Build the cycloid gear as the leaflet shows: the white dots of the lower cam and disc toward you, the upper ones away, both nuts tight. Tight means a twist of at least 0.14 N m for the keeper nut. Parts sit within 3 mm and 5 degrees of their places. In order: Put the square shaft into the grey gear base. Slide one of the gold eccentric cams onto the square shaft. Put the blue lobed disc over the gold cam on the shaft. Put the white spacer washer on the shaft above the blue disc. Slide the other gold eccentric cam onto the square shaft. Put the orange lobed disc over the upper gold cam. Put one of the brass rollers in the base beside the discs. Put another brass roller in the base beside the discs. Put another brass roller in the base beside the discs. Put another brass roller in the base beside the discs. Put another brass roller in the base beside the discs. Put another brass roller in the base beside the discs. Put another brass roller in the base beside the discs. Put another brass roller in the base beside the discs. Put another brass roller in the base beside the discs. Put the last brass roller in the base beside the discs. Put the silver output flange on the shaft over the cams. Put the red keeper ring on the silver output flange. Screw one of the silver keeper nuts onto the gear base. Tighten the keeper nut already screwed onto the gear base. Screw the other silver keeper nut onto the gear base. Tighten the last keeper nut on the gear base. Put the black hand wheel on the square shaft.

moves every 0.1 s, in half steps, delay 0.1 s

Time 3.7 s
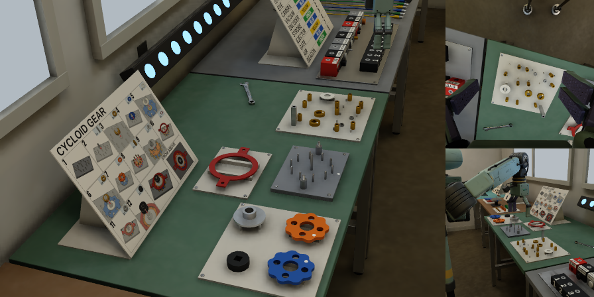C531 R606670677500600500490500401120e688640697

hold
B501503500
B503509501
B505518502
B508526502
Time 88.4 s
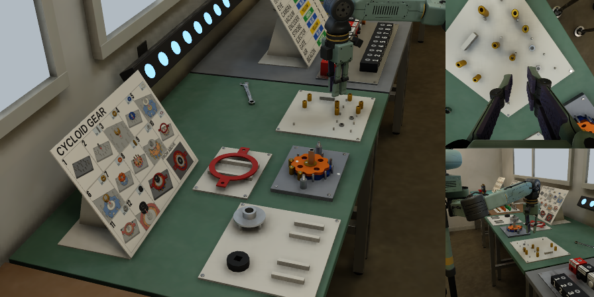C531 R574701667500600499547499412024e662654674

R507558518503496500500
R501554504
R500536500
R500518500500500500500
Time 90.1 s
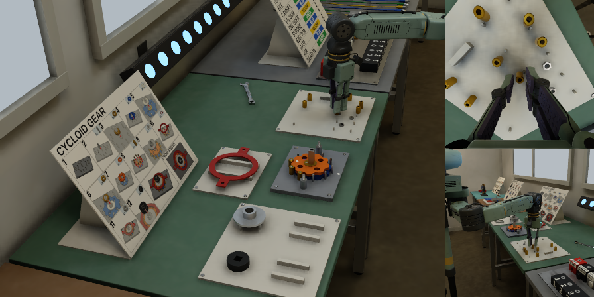C531 R576717671500600500550500413017e666664674

hold
hold
hold
hold
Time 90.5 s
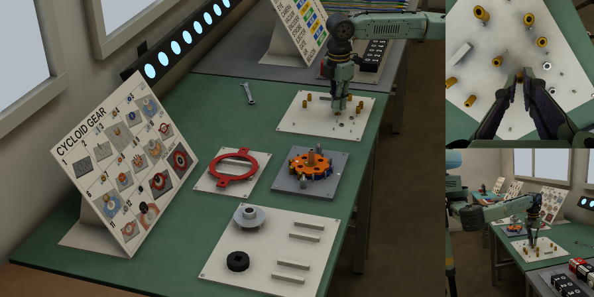C531 R576717671500600500550500413011e666664674

R500488500
R500472500e502480499
R500446500e496466498
R500426500e495458497
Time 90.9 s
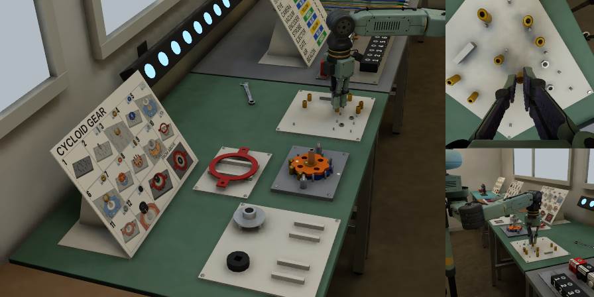C531 R576713671500600500550500413011e666662674

R498422491
R493428477
R484454451
R475480424e466476503
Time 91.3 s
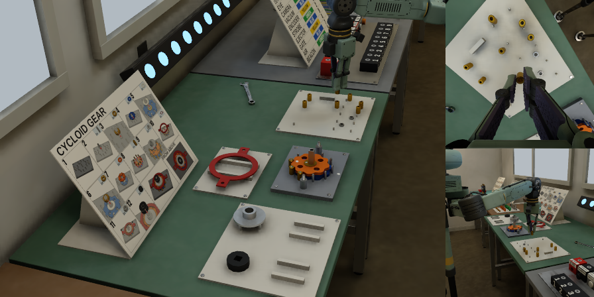C531 R575696667500600500549500413011e664654674

R469494405e456476504
R467498397e446482504
R467500391e436482502
R467502394e431480499
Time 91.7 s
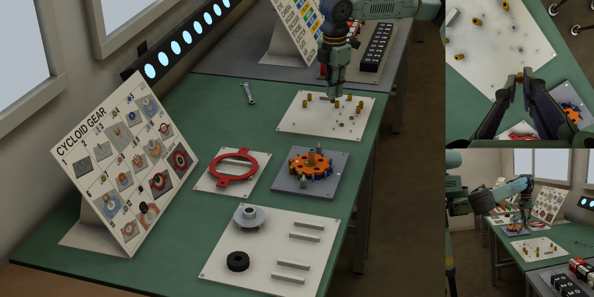C531 R568695646500600501550501413011e654649674

R467500394e425478496
R467500394e418478491
R466500392e410476485
R467502394e408478479
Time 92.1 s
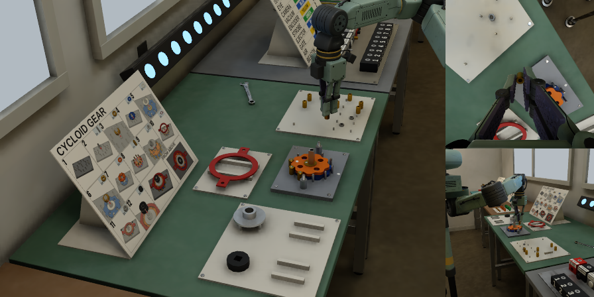C531 R561695623500600501550500413011e637643673

R466502392e406474470
R467500394
R466498392
R468502398e398512458
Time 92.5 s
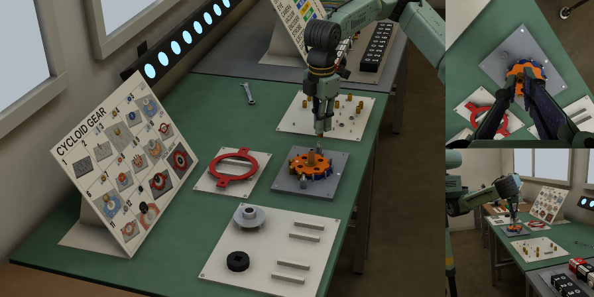C531 R553695599501600501550500413011e616637667

R471508411e408524460
R476520429
R486538456
R494554481
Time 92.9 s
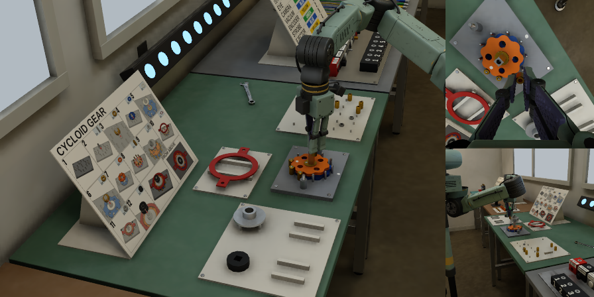C531 R547698581501600501550500413011e596640658

R498548494
R500534500
R500516503e503502503
hold
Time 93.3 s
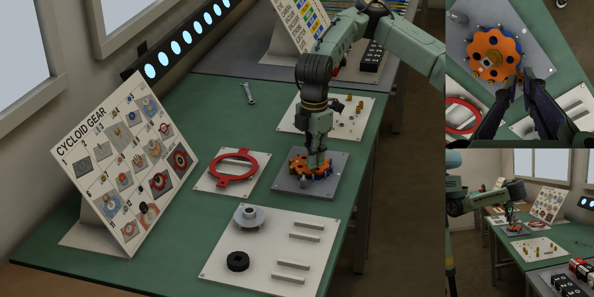C531 R547708580500600500550500413011e593645657

R500500500
hold
hold
R501504502
R501508502
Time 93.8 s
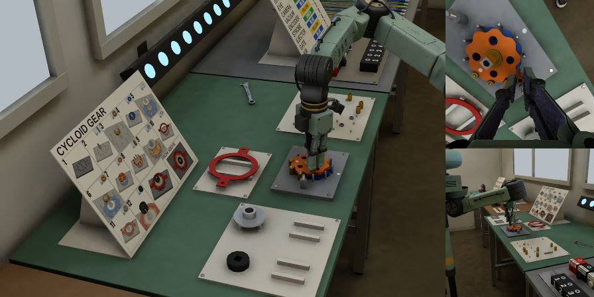C531 R547708580500600500550500413011e593644658

R501512502
R500514500
R500518500
R500520500
